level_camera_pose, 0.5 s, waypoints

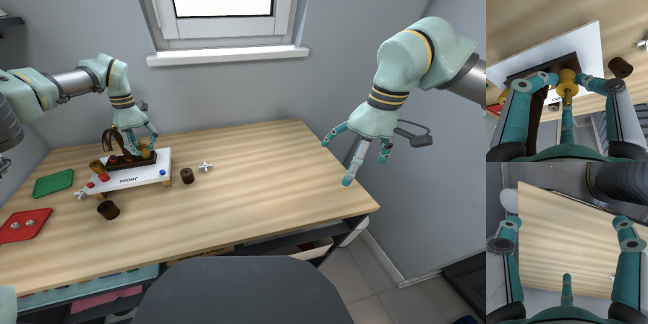R 277 308 333, 0 100 0, -100 0 -1, 142, tips 0 -82 147, 71 41 147, -71 41 147. L -350 389 477, 1 99 -12, 91 4 41, 30, tips 0 23 146, 20 -12 145, -20 -11 146. Base. Camera 510, 0 69 72, 100 0 0
R569577333500600500400500499142t500500500i500500500m500500500 L413597369501599488591504541030t500500500i500500500m500500500 B500500500

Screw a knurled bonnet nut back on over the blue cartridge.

L413597369501599488593503538034t500503500i502499500m499498500
